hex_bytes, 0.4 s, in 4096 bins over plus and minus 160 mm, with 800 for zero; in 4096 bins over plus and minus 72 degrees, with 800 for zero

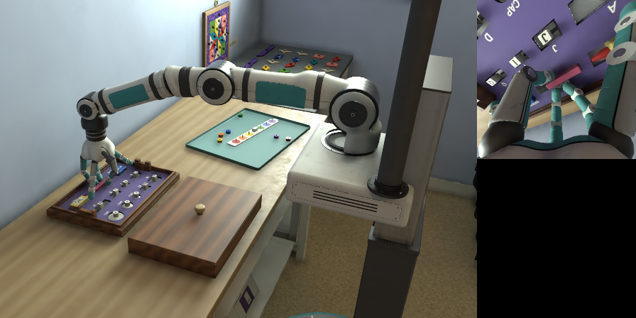R -399 832 1367, 2 100 0, -94 2 33, 23, tips 0 -19 146, 111 -36 130, 12 16 147, -11 15 146, -111 -36 131. Base. Camera 866, 2 48 88, 100 -4 0

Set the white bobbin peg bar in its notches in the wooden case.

7A17CE69E800800800DA2800800800800800800800800800800800800800800800800800800
